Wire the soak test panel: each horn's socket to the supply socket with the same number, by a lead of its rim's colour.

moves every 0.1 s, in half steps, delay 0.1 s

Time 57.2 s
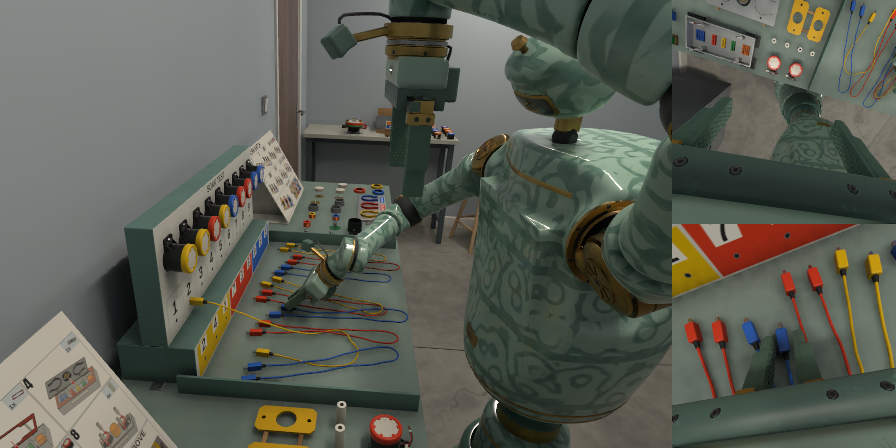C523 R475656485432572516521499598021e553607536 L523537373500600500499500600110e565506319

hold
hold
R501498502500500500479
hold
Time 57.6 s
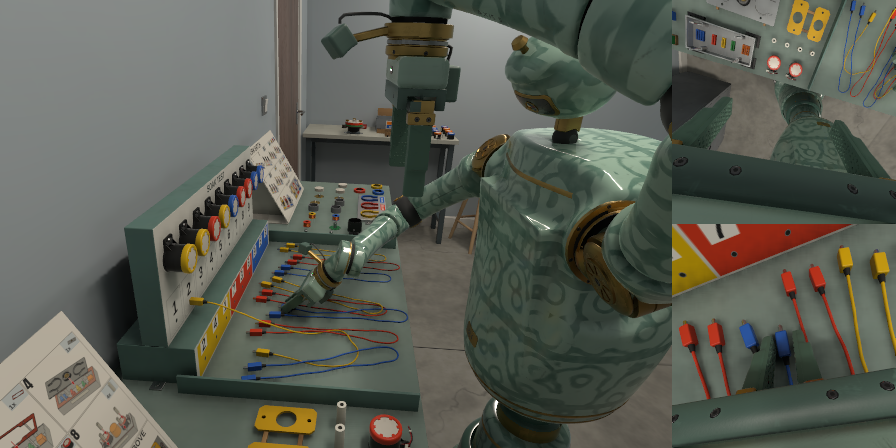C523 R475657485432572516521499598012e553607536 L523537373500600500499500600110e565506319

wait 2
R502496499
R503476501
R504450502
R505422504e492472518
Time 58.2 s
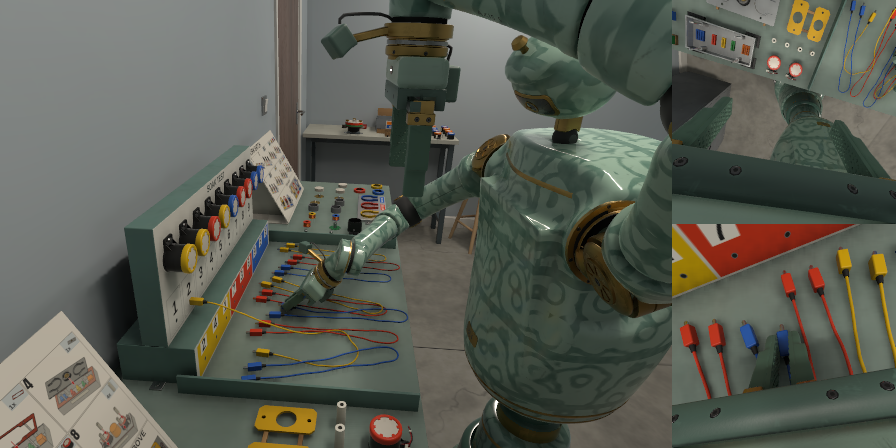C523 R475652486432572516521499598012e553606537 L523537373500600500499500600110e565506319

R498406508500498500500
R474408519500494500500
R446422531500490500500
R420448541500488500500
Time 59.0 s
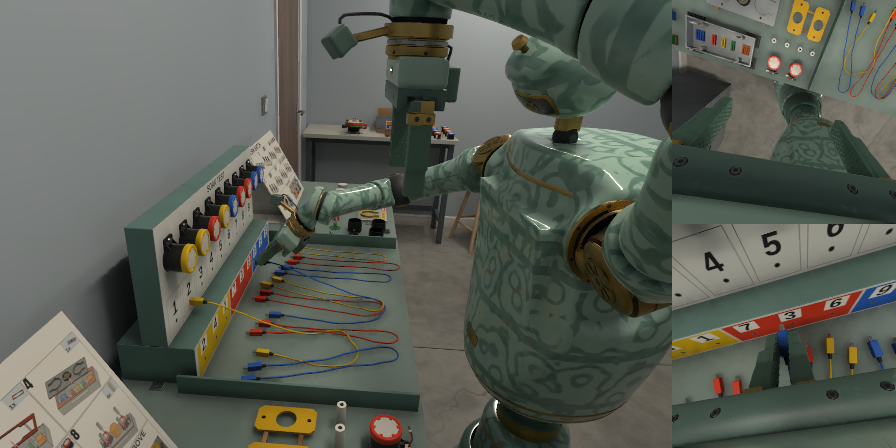C523 R449630498431572506508499600012e544593539 L523537373500600500499500600110e565506319

R438496517
R465498508500498500500
hold
hold
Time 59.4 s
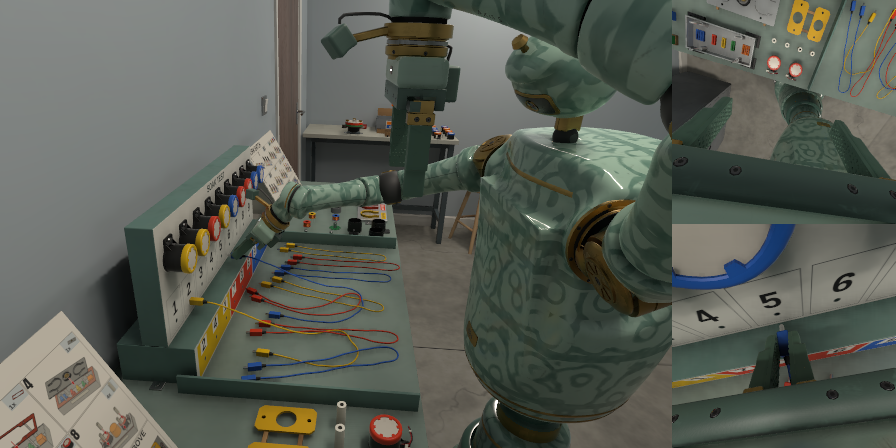C523 R441630500431572505506499600012e540591536 L523537373500600500499500600110e565506319

R502500499
R499500498
R494500497
R485502495499500503500
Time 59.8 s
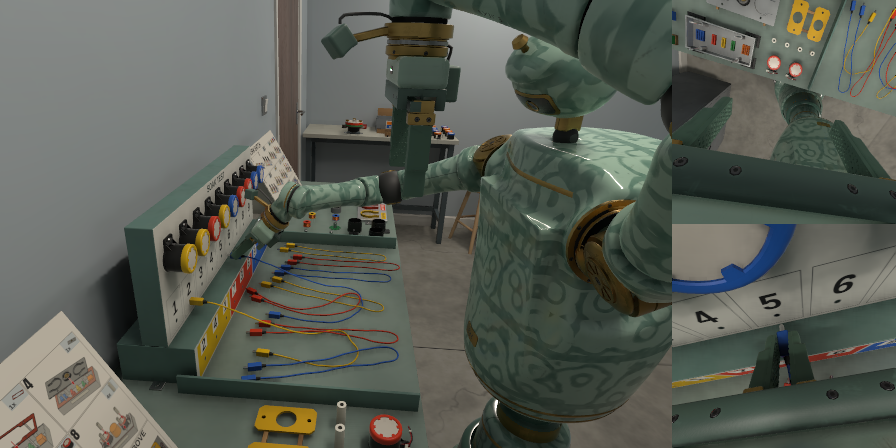C523 R441630500431572505506499600012e540591536 L523537373500600500499500600110e565506319

R482500496
R481500499
R480498502
R480498502
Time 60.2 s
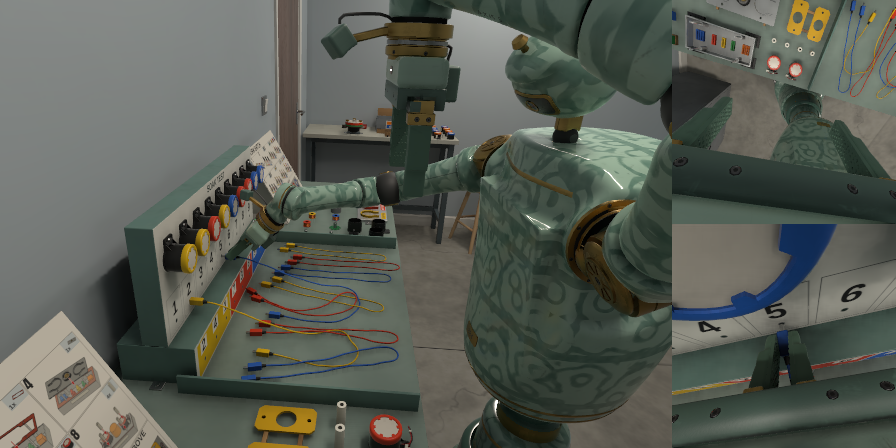C523 R437630499430572505506500600012e538591533 L523537373500600500499500600110e565506319

R478500501
R476500502
R478500501
R485500502
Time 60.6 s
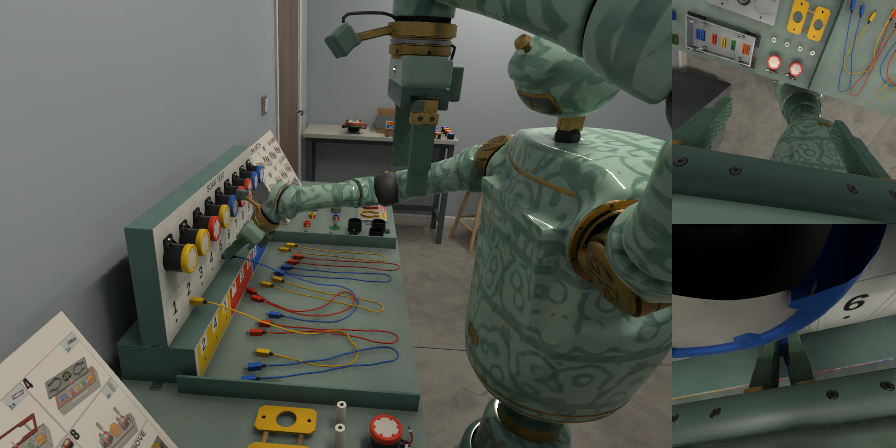C523 R435630499431572505506499600012e536591531 L524537373500600500499500600110e565506319

R494500501
R503500501
R504500500
hold
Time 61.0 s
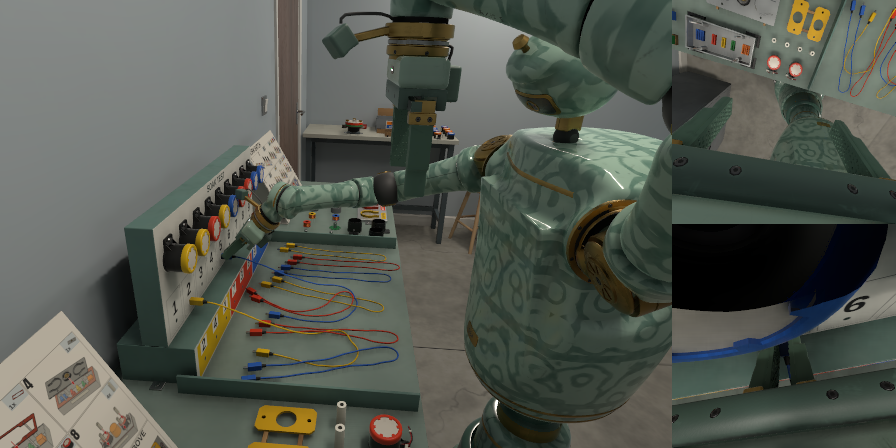C523 R435630499430572505506499600012e537591533 L523537373500600500499500600110e565506319

R503500498
hold
R503500498500500500510
R503500498500500500509
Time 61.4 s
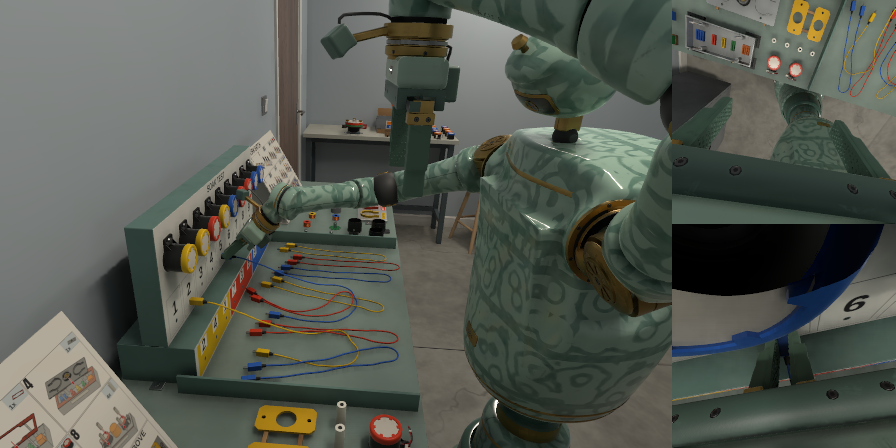C523 R435630499430571505506499600012e537591533 L523537373500600500499500600110e565506319

hold
hold
R503498501
R521484500
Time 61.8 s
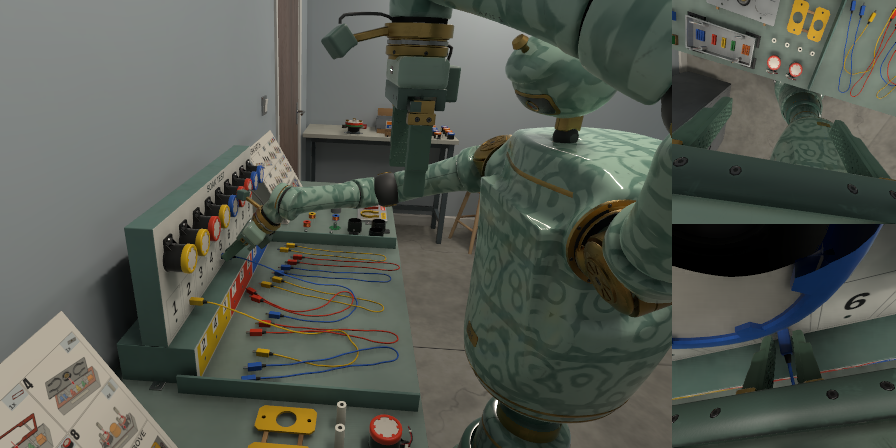C523 R436630499430571505506499600021e537591533 L523537373500600500499500600110e565506319

R545472498
R573478500
R594494504
R600510526e568490567
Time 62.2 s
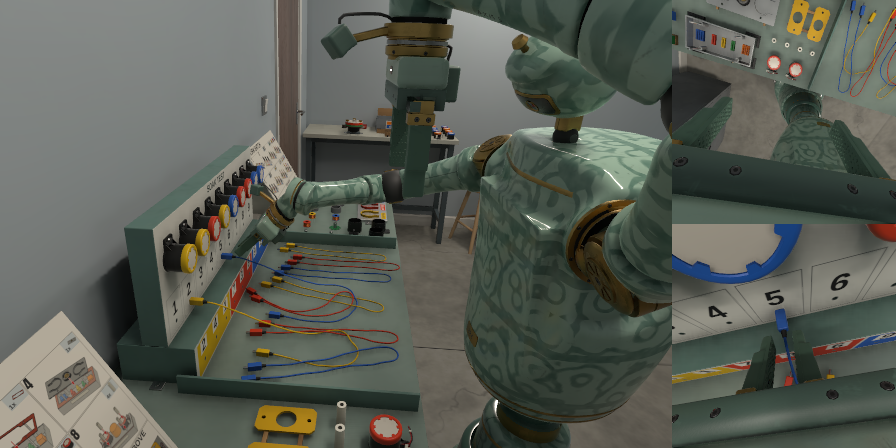C523 R449627499430571505506499600021e545591541 L523537373500600501499499600110e565506319

R590520553499498498500
R578526573
R568526583
R565530587
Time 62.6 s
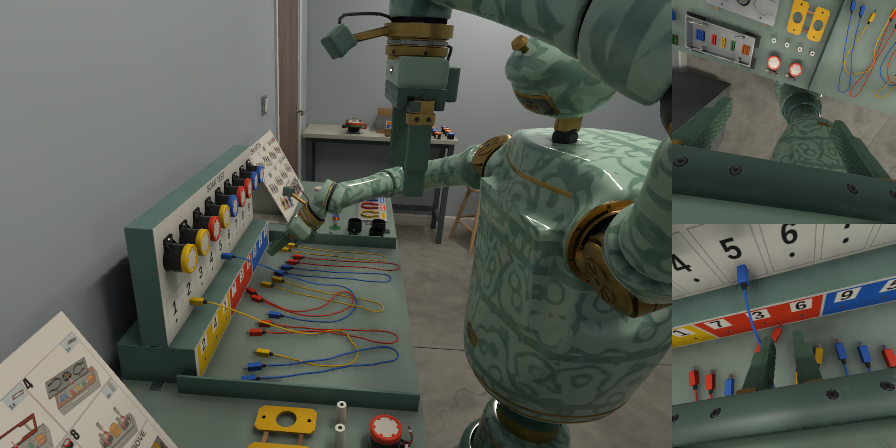C523 R467632515430571504506500600021e562586555 L523537373500600501499499600110e565506319

R563532586502498499500
R559538584
R557544580
R545542564
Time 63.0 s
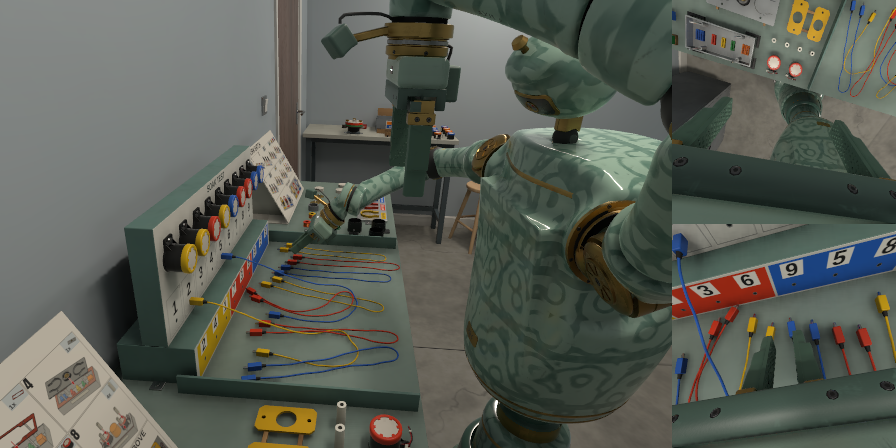C523 R480641533430571504505499600021e577577563 L523537373500600500499500600110e565506319

R534536547
R518520524
R508508509
R501500502
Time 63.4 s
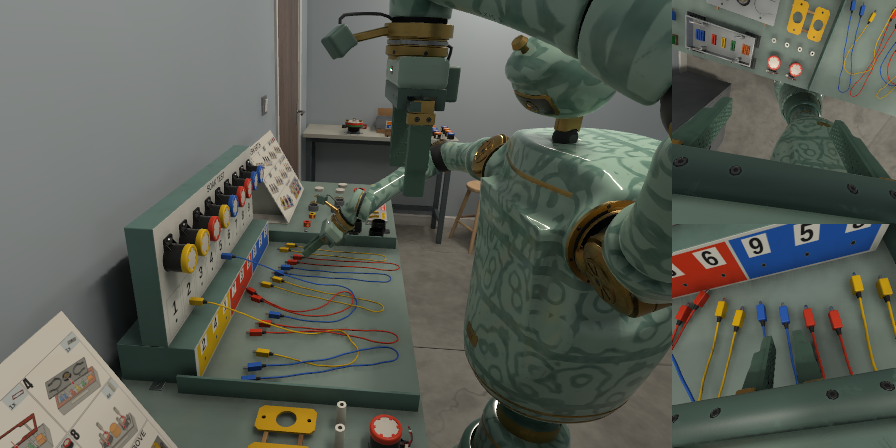C523 R483644537430571504505499600021e580574564 L523537373500600500499500600110e565506319

hold
R497500499
R480512502
R460528502500502500500
R445542504498504501500
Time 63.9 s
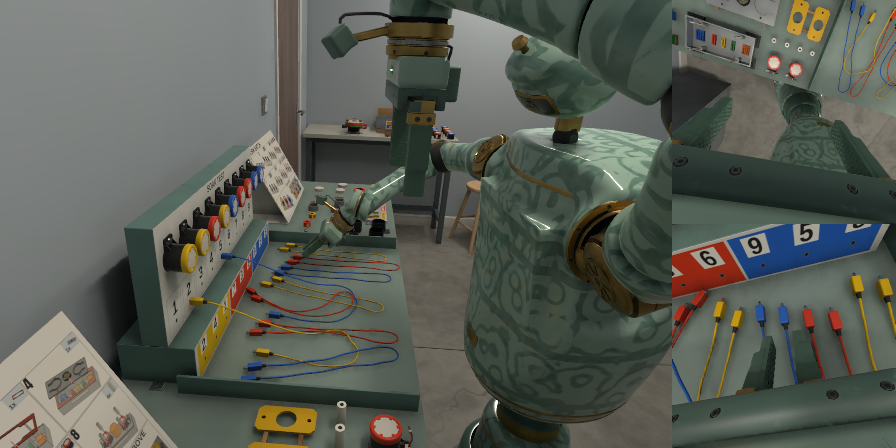C523 R479647538430572504505499600021e578578563 L523537373500600500499500600110e565506319

R438550505500504500500
R449544504
R466530501500502500500
R487516501
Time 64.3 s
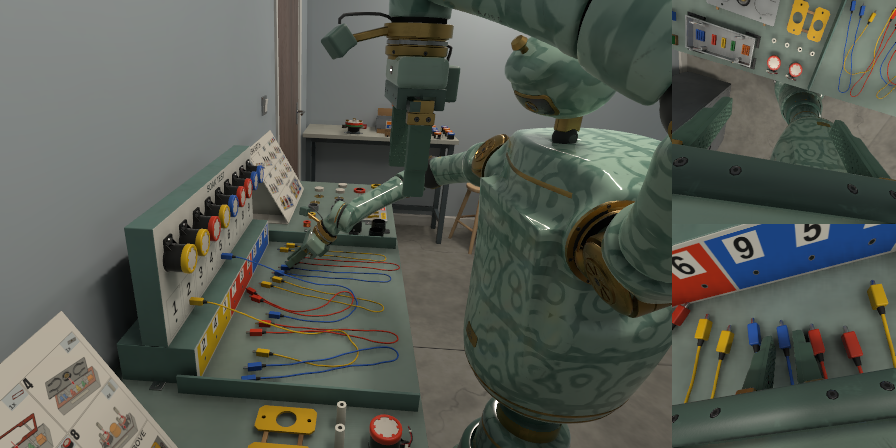C523 R469656538431572505507499600021e570588558 L523537373500600500499500600110e565506319

hold
R500500500
R500498500500500500479
hold
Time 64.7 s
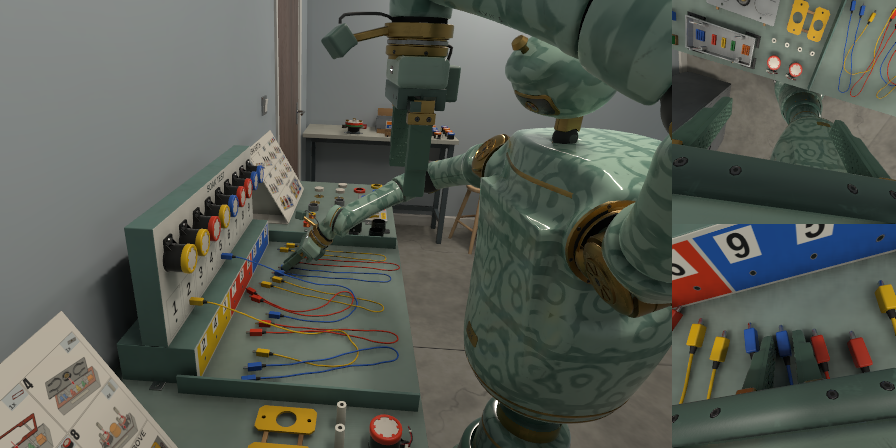C523 R468657538431572505507500600021e569588557 L523537373500600500499500600110e565506319

hold
hold
hold
R503482501
R505460504
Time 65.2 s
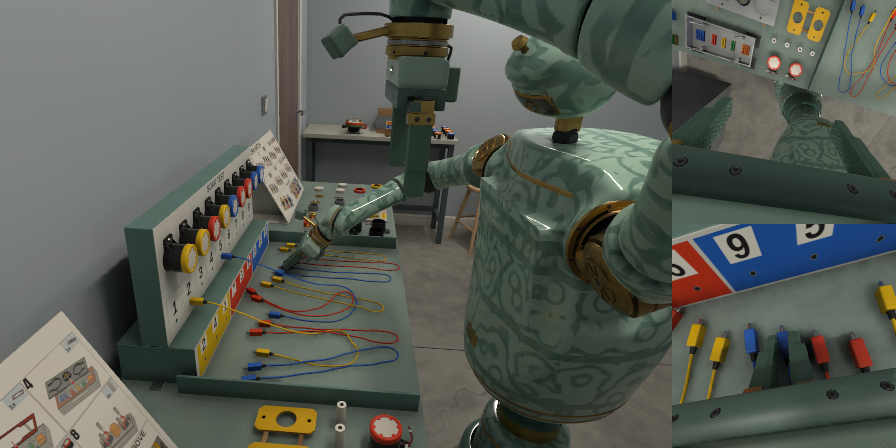C523 R468657538431572505507500600012e569588558 L523537373500600500499500600110e565506319

R508434509
R508418514
R502412529
R494416547
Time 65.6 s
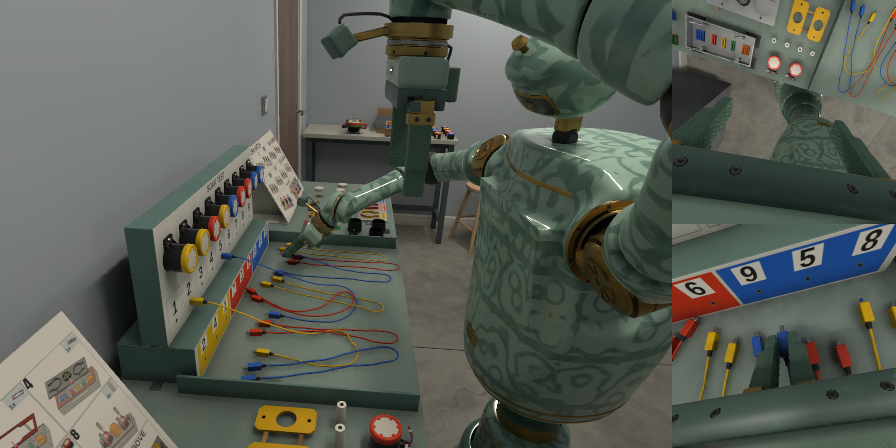C523 R469640542431572506507499600012e573579562 L523537373500600500499500600110e565506319

R484436569500498500500
R474462584
R460480587e476492495
R446488583e460508486
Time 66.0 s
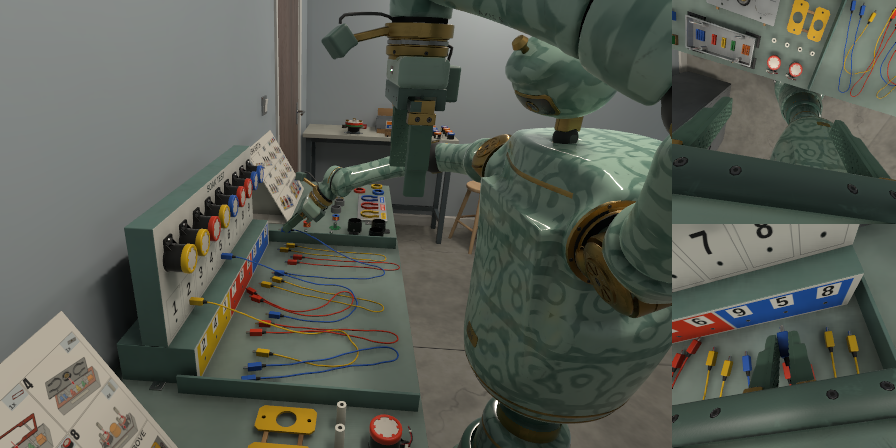C523 R464631557431572504506500600012e572574562 L523537373500600500499500600110e565506319

R430492572501500502500
R421498556
R428496536
R445498520
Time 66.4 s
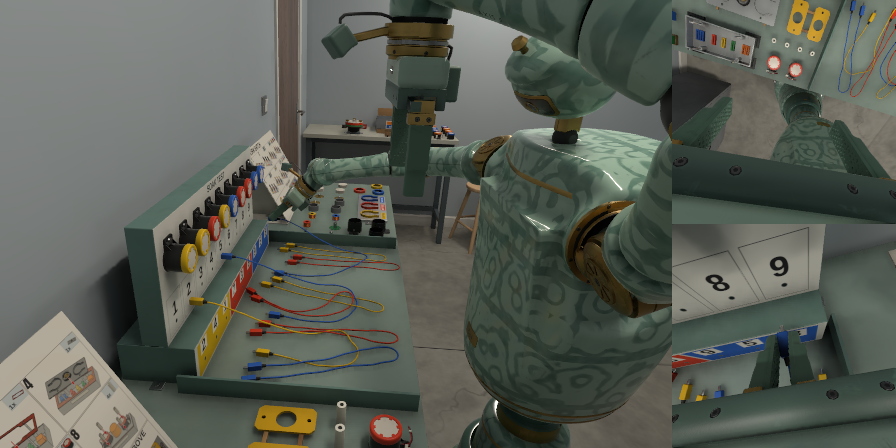C523 R450630569430572503505500600012e558579555 L523537373500600500499500600110e565506319

R470500508
R489500501
hold
hold
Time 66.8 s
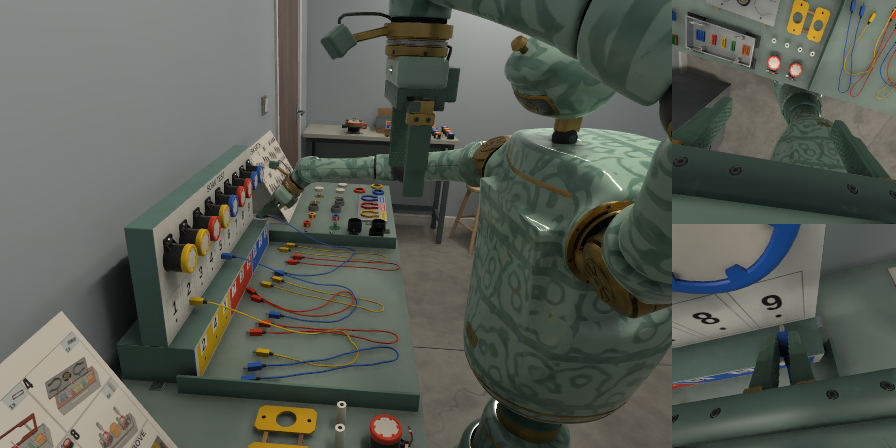C523 R445630570430572504506500600012e553580552 L523537373500600500499500600110e565506319

hold
hold
R501500497
R501502497
hold
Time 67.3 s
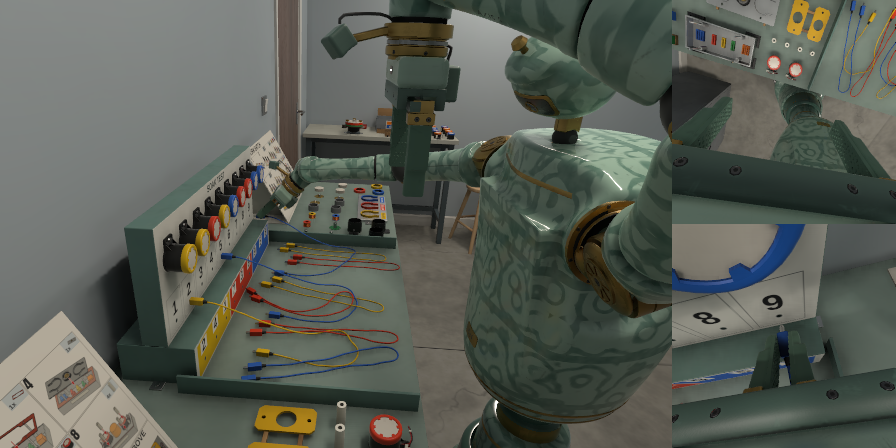C523 R445630570430572504506500600012e553581552 L523537373500600500499500600110e565506319

hold
hold
R493498499
R487498501500498500500
R482498501
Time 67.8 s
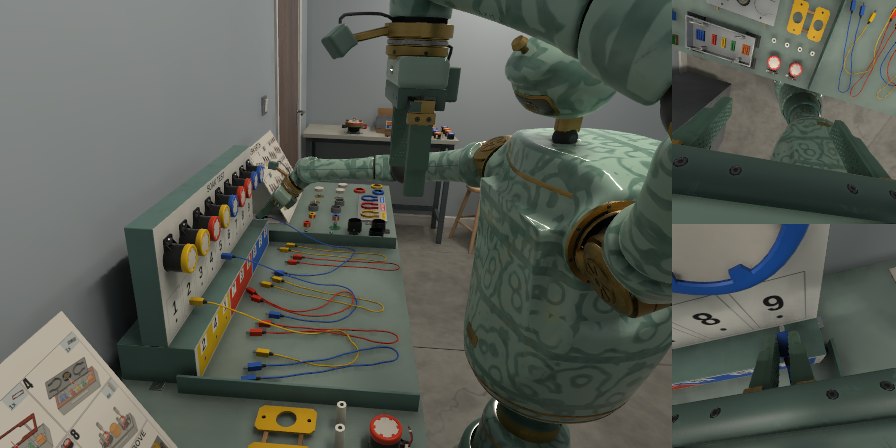C523 R443631570430572504505500600012e551581551 L523537373500600500499500600110e565506319

R480498502
R480498502
R480496502
R480498502
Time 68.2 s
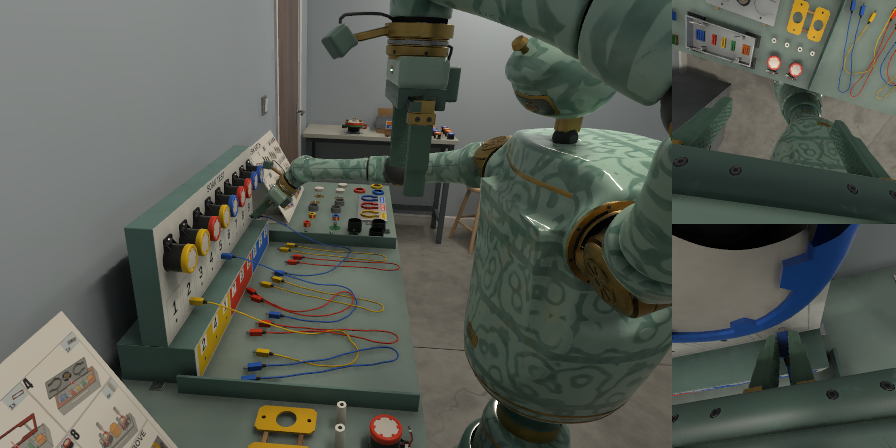C523 R440630570431572503505500600012e546581547 L523537373500600500499500600110e565506319

R478498501
hold
R488498502
R497498502
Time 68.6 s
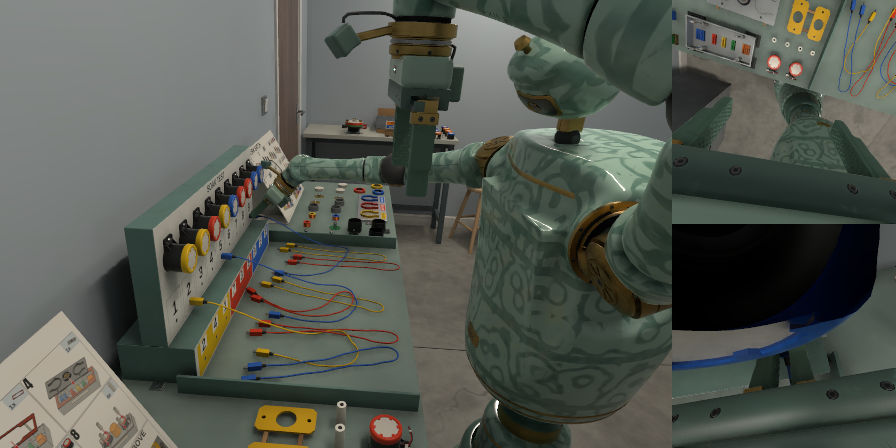C523 R439630570432573503505500600012e544581545 L524537373500600500499500600110e565506319

R505498502
R507498501
hold
hold
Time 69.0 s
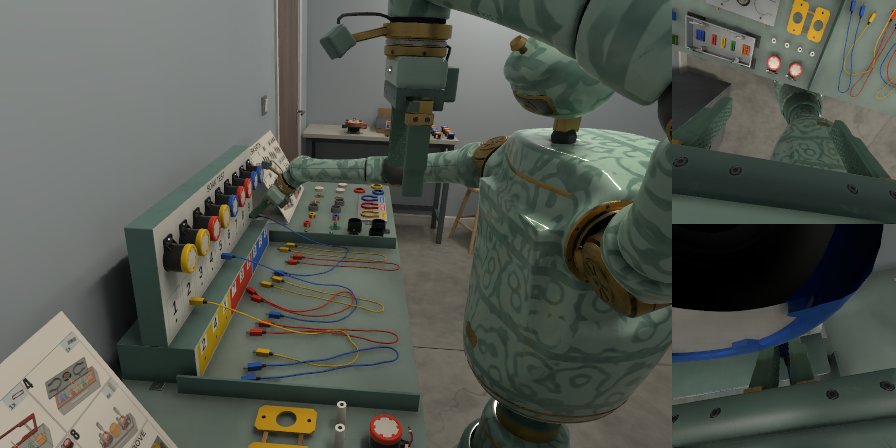C523 R439631570430572504505500600012e546581547 L523537373500600500499500600110e565506319

hold
R503498498500500500510
R504498500500500500509
R507496501
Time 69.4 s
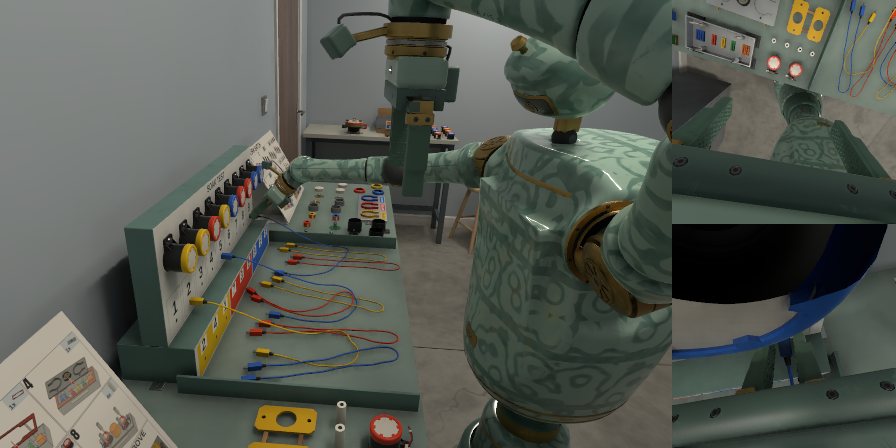C523 R439630570430572504505500600021e547581547 L523537373500600500499500600110e565506319

R522484499
R544474496
R574478493
R594494483
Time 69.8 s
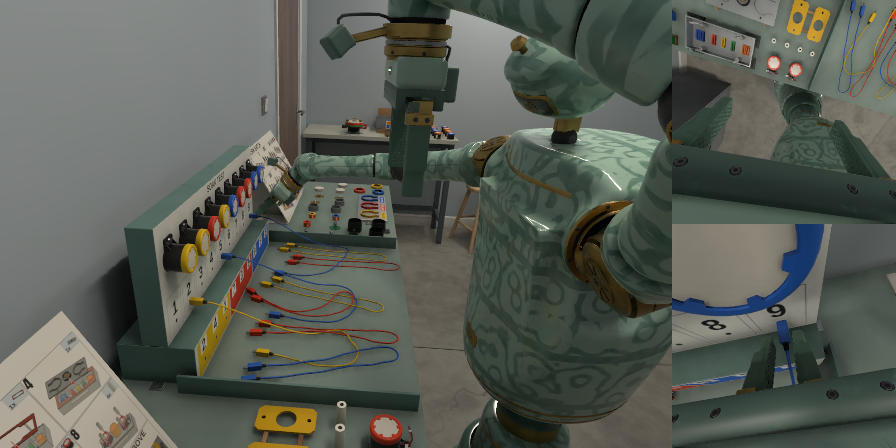C523 R450627569430572505506499600021e557579555 L523537373500600500499500600110e565506319

R593510461
R580520434
R563526413499500498500
R552526406
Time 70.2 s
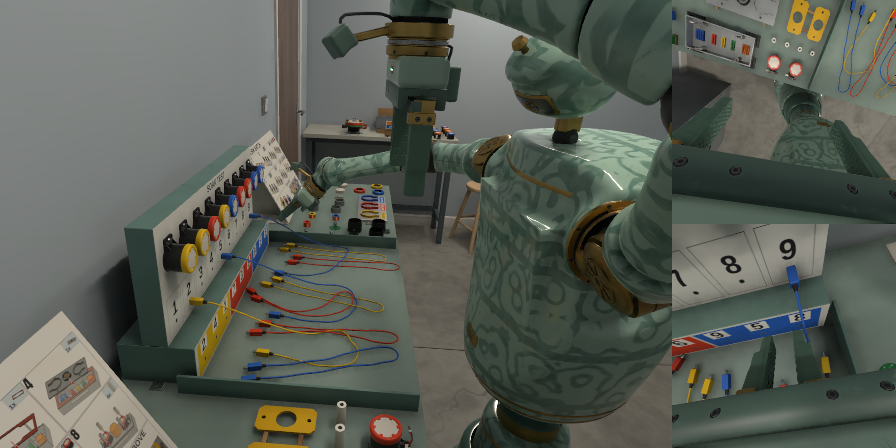C523 R464630558430572505506499600021e573574563 L523537373500600500499500600110e565506319

R549530403
R547534404
R544540411
R541546415
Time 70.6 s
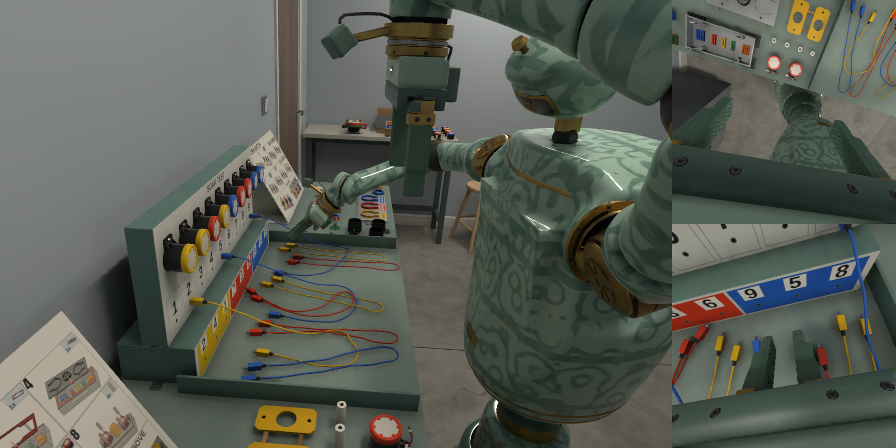C523 R474637539430572505506499600021e576575563 L523537373500600500499500600110e565506319

R533542433e494518494
R523532452
R511518475
hold
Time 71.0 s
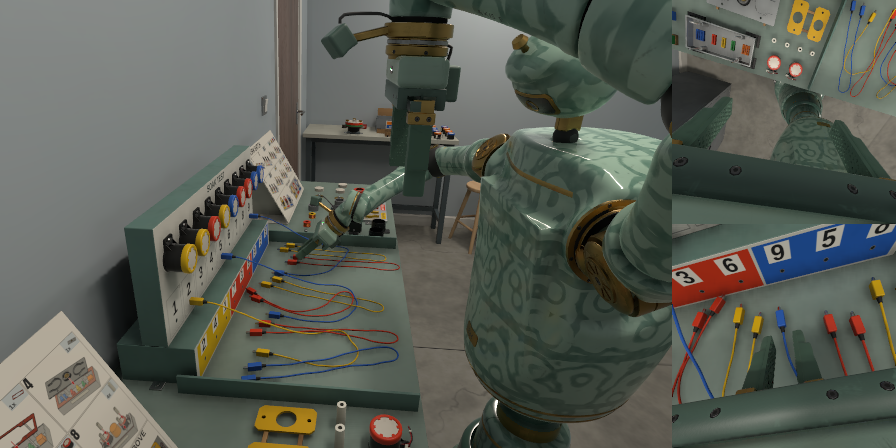C523 R479644528430571505506499600021e575578562 L523537373500600500499500600110e565506319

hold
hold
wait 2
R480516502500502500500
R458534503500504500500
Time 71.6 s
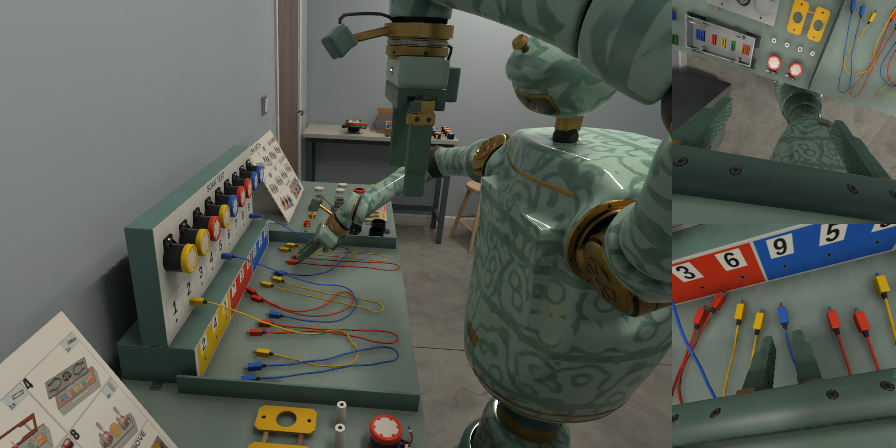C523 R479644529430572505506499600021e574580562 L523537373500600500499500600110e565506319

R442546503
R439550502500502500500
R453542502500502500500
R469530502
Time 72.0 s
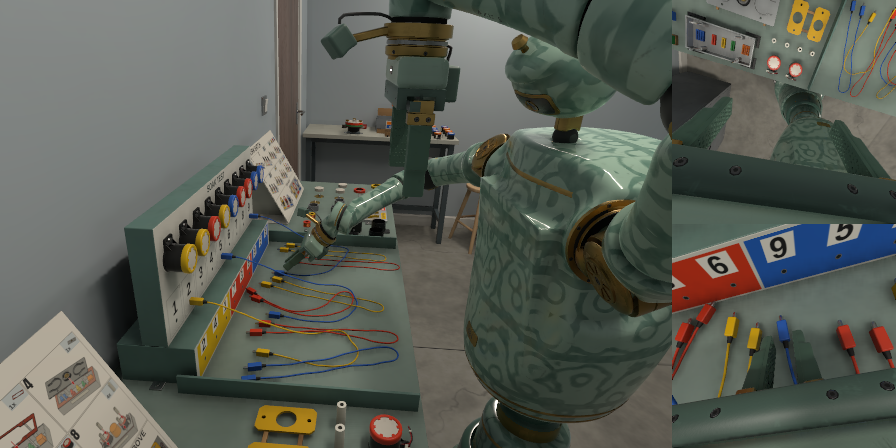C523 R467654529431572506508500600021e566589555 L523537373500600500499500600110e565506319

R486514503
hold
hold
R500500500500500500479
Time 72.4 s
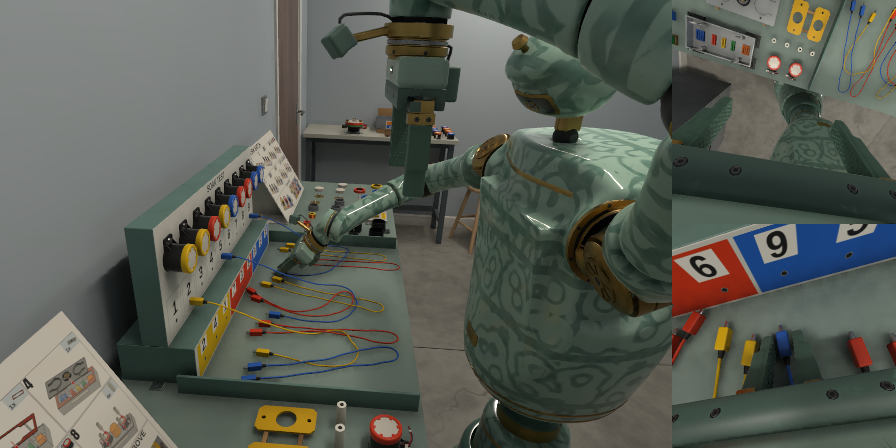C523 R465657529431572506509499600021e564591554 L523537373500600500499500600110e565506319

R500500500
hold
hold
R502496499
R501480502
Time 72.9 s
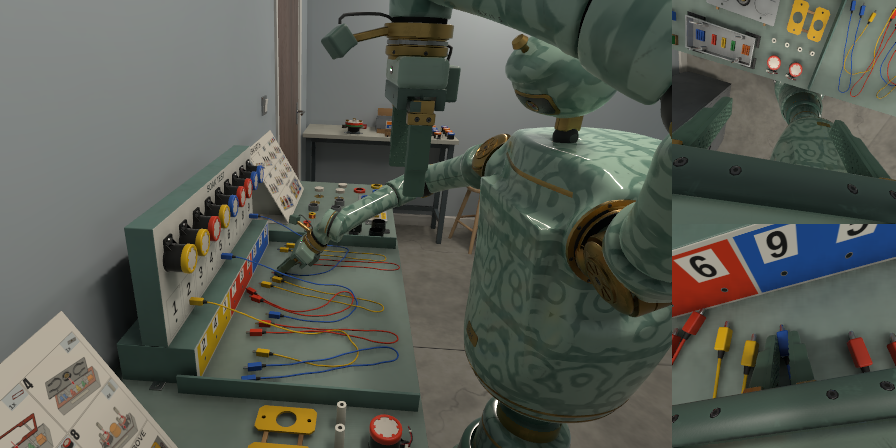C523 R465657529431572506509499600012e564591554 L523537373500600500499500600110e565506319

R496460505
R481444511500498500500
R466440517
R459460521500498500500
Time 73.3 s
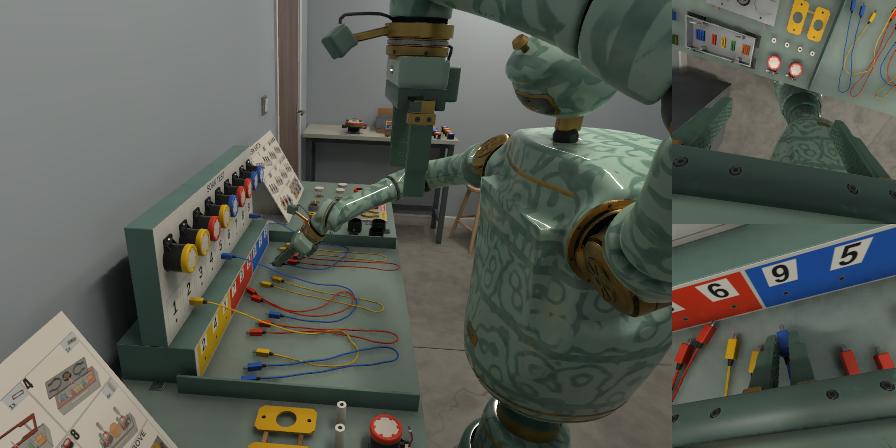C523 R461647531431572506508499600013e563586555 L523537373500600500499500600110e565506319

R461486520500496500500
R476500514
hold
hold
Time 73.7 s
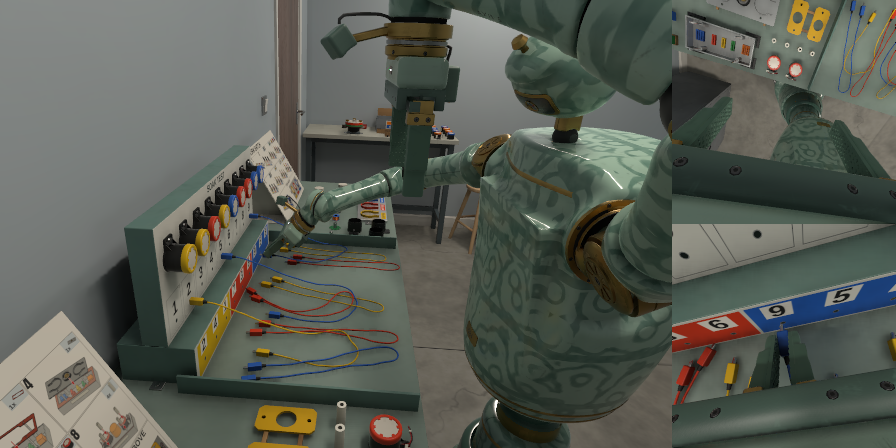C523 R455645534431572504506499600012e560586554 L523537373500600500499500600110e565506319

hold
R497514499499500503500
R495526498
R495530498501500502500
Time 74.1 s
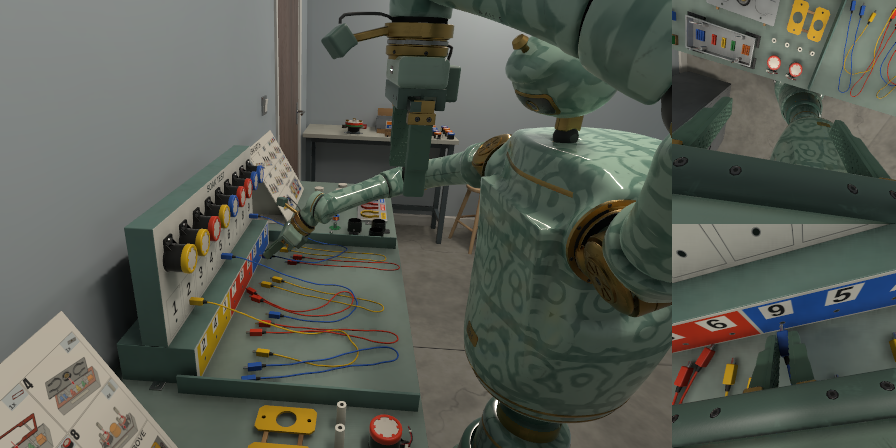C523 R455648534430571504506500600012e560588553 L523537373500600500499500600110e565506319

R495522498e492506493
R494512501
R491504500
R488502500
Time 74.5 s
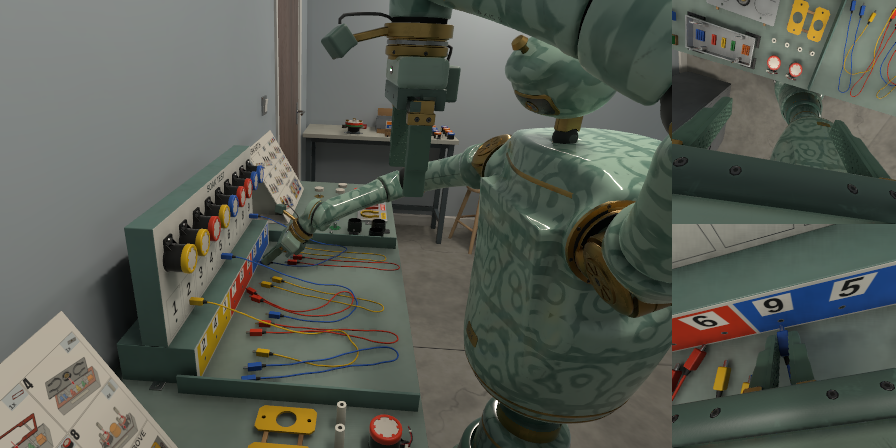C523 R453652534430571505506499600012e558589552 L523537373500600500499500600110e565506319

R486500499
R482498501
R480496502
R478498501
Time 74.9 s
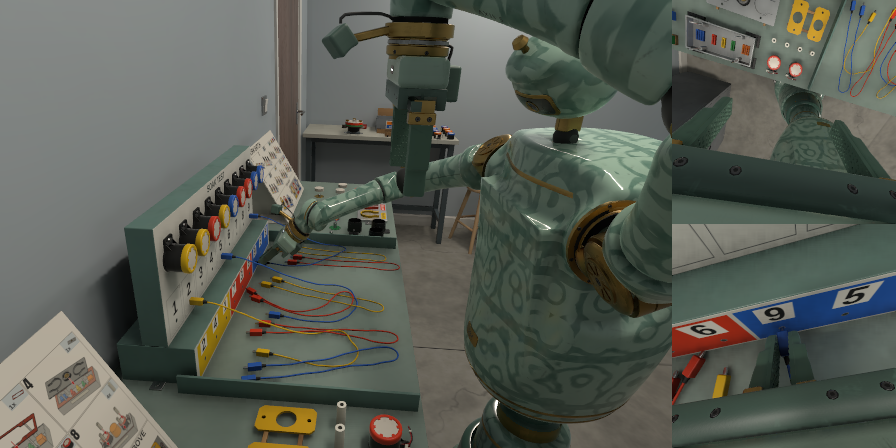C523 R451652534430572505506499600012e555589550 L523537373500600500499500600110e565506319

R476498502
hold
hold
R494498501
